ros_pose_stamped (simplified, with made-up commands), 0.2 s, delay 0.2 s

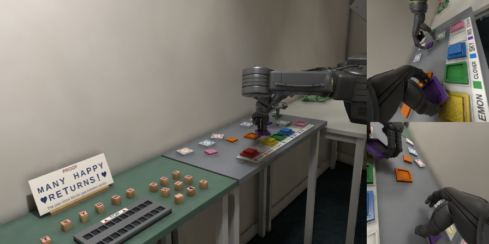R 548 -145 61, 0 0 -100, 81 59 0, 52, tips 13 7 105, 20 71 106, 5 72 105, -8 34 55, -18 33 50. L 476 58 61, -1 2 -100, -69 73 2, 53, tips 12 -6 105, 20 -71 105, 5 -71 105, -9 -34 48, -18 -34 43. Base. Camera -230 1364 555, 64 -71 -29, -75 -66 -5
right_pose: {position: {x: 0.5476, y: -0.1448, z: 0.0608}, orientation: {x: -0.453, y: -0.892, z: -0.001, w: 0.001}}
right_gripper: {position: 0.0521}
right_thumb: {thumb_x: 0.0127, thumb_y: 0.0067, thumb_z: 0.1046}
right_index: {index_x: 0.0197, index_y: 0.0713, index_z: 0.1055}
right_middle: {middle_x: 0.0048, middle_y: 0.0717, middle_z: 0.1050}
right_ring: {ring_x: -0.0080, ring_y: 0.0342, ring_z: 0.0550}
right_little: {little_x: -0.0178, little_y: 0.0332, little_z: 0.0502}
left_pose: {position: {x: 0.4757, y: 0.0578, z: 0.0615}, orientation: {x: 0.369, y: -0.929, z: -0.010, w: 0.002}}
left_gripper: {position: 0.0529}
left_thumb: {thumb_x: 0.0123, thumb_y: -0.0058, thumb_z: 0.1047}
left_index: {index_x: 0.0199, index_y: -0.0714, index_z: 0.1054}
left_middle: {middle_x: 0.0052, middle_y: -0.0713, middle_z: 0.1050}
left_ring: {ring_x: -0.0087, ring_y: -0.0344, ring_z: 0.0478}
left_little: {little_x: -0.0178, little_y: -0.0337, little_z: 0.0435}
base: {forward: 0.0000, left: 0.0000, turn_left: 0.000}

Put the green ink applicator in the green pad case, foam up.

right_pose: {position: {x: 0.5822, y: -0.2672, z: 0.0608}, orientation: {x: -0.579, y: -0.815, z: 0.001, w: -0.002}}
right_gripper: {position: 0.0524}
right_thumb: {thumb_x: 0.0129, thumb_y: 0.0064, thumb_z: 0.1046}
right_index: {index_x: 0.0196, index_y: 0.0715, index_z: 0.1055}
right_middle: {middle_x: 0.0048, middle_y: 0.0717, middle_z: 0.1049}
right_ring: {ring_x: -0.0080, ring_y: 0.0339, ring_z: 0.0542}
right_little: {little_x: -0.0177, little_y: 0.0333, little_z: 0.0503}
left_pose: {position: {x: 0.4536, y: -0.0659, z: 0.0630}, orientation: {x: 0.521, y: -0.854, z: 0.000, w: 0.001}}
left_gripper: {position: 0.0379}
left_thumb: {thumb_x: 0.0143, thumb_y: -0.0248, thumb_z: 0.1027}
left_index: {index_x: 0.0193, index_y: -0.0630, index_z: 0.1051}
left_middle: {middle_x: 0.0050, middle_y: -0.0618, middle_z: 0.1033}
left_ring: {ring_x: -0.0088, ring_y: -0.0346, ring_z: 0.0475}
left_little: {little_x: -0.0178, little_y: -0.0347, little_z: 0.0424}
base: {forward: 0.0001, left: 0.0000, turn_left: 0.000}
